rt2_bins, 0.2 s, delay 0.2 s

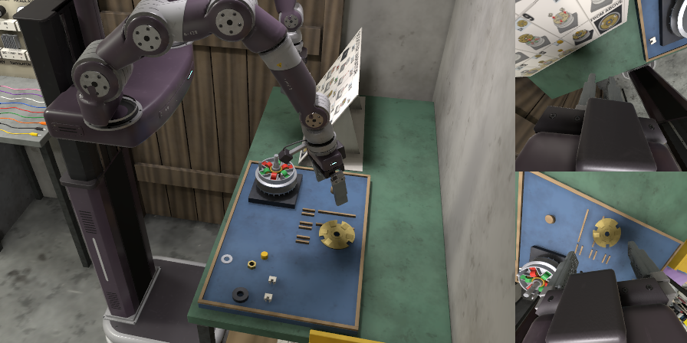R 556 -121 1017, 22 4 -97, 54 -84 9, 94. L 387 248 1054, -1 0 -100, -57 -82 0, 22. Base. Camera 601 -1057 1849, -18 74 -65, 98 22 -2

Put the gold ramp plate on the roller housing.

0 133 125 111 139 134 123 1 128 128 128 128 128 128 196 128 128 128
